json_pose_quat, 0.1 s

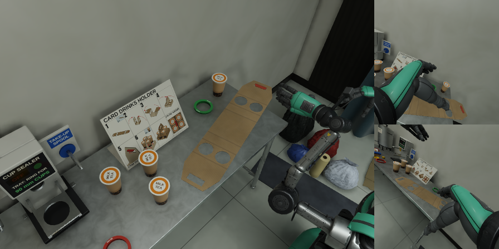R 395 -269 346, 25 37 -90, 84 37 39, 96, tips 15 -12 123, 21 106 124, 4 106 125, -13 107 122, -28 104 102. L 556 11 508, 60 -68 -43, -80 -55 -24, 96, tips 15 12 123, 21 -106 124, 4 -106 125, -13 -107 122, -28 -104 102. Base. Camera 261 850 1233, 47 -45 -76, -68 -73 1
{"right": {"position": [0.395, -0.269, 0.346], "rotation": [0.010, 0.511, 0.829, 0.228], "gripper": 0.096, "thumb": [0.015, -0.012, 0.123], "index": [0.021, 0.106, 0.124], "middle": [0.004, 0.106, 0.125], "ring": [-0.013, 0.107, 0.122], "little": [-0.028, 0.104, 0.102]}, "left": {"position": [0.556, 0.011, 0.508], "rotation": [0.151, 0.716, -0.449, 0.513], "gripper": 0.096, "thumb": [0.015, 0.012, 0.123], "index": [0.021, -0.106, 0.124], "middle": [0.004, -0.106, 0.125], "ring": [-0.013, -0.107, 0.122], "little": [-0.028, -0.104, 0.102]}, "base": [0.000, 0.000, 0.000]}

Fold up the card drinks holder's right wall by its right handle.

{"right": {"position": [0.406, -0.291, 0.318], "rotation": [0.011, 0.502, 0.831, 0.240]}, "left": {"position": [0.555, 0.011, 0.508]}}
